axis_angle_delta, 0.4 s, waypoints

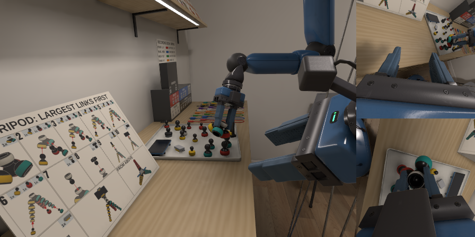R 415 -119 937, 33 31 -89, 90 17 40, 33. L 450 304 1024, 44 -75 -50, -62 -65 44, 60. Base. Camera 589 592 1167, -3 -96 -26, -100 5 -8

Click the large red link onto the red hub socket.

right position: 0.0 0.0 -1.7; rotation: -0.47 0.24 -0.85 1.2; gripper: 0.0
left position: 0.0 0.0 0.1; rotation: 0.88 -0.37 -0.28 0.2
base: 0.0 0.0 0.0
